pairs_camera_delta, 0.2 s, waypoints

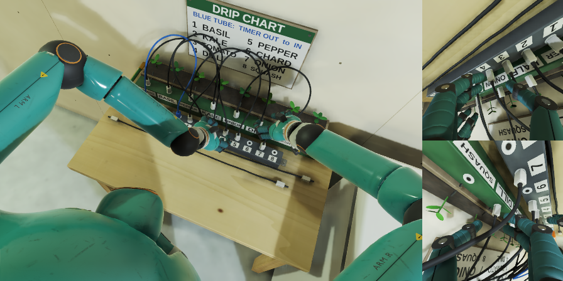R 176 -61 870, -25 -25 94, -83 55 -7, 36, tips 0 -27 146, 12 27 147, -12 26 146. L 28 -26 891, 39 -12 91, -53 -84 12, 39, tips 0 32 145, 12 -22 146, -12 -26 147. Base. Camera 1567, 3 -48 -88

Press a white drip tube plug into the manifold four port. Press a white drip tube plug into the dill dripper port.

R: position x=+3 y=+2 z=-40 rotation rx=-4.1 ry=+2.5 rz=-5.0 grip=-1 thumb thumb_x=+0 thumb_y=+0 thumb_z=+0 index index_x=+0 index_y=-1 index_z=+0 middle middle_x=+0 middle_y=+0 middle_z=+0 | L: position x=-25 y=+4 z=-25 rotation rx=-1.4 ry=-3.6 rz=+6.9 grip=+3 thumb thumb_x=+0 thumb_y=+1 thumb_z=+0 index index_x=+0 index_y=-1 index_z=+0 middle middle_x=+0 middle_y=+1 middle_z=+0 | base forward=+0 left=+0 turn_left=+0.0
